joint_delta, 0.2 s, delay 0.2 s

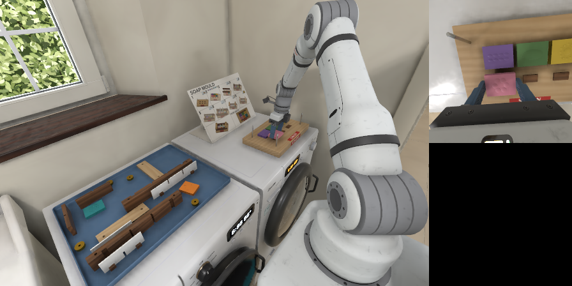R joints 48 45 92 7 40 -55, 473 -439 918, 10 1 -100, 3 -100 -1, 65. Torso joints 559. Base. Camera 78 351 1424, 61 -57 -54, -71 -70 -7

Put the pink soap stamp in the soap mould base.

R499513498502490499490
